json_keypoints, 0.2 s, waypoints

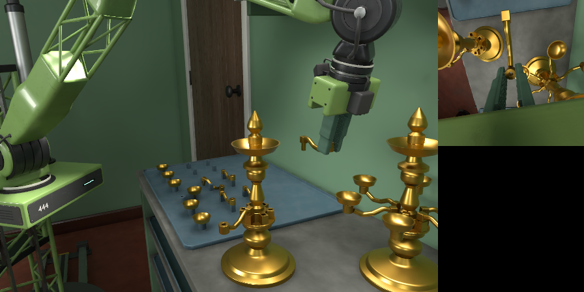R 963 -152 993, -20 18 -96, 68 73 0, 17. Base. Camera 957 -773 1170, -30 92 -25, 95 30 -5
{"arm": {"points": [986.7, -173.7, 1108.7, 950.5, -165.1, 993.1, 975.4, -138.2, 993.1]}, "base": [0.0, 0.0, 0.000]}

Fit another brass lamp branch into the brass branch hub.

{"arm": {"points": [977.1, -221.3, 1088.9, 944.2, -209.4, 973.3, 962.2, -189.6, 973.3]}, "base": [0.0, 0.1, 0.000]}
